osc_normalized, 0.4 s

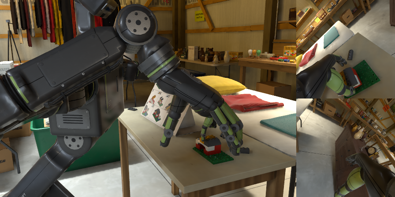R 377 -399 310, 0 0 -100, 100 0 0, 96, tips 15 -12 123, 21 106 124, 4 106 125, -13 107 122, -28 104 102. L 450 213 81, -1 2 -100, -87 -50 0, 78, tips 14 0 124, 24 -93 126, 6 -93 125, -10 -40 63, -21 -40 56. Base. Camera 369 -844 496, -17 96 -23, 99 17 -3

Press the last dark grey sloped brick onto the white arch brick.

[-0.003, 0.000, 0.001, 0.000, 0.000, 0.000, -1.00, 0.000, 0.000, 0.000, 0.000, 0.000, 0.000, 0.000, 0.000, 0.000, 0.000, 0.000, 0.000, 0.000, 0.000, 0.000, 0.444, 0.129, 0.095, -0.027, 0.001, -0.592, -0.59, 0.001, -0.007, 0.000, 0.000, 0.000, 0.000, 0.000, 0.000, 0.000, 0.000, -0.001, 0.006, -0.005, 0.001, 0.007, 0.000, 0.000, 0.000]
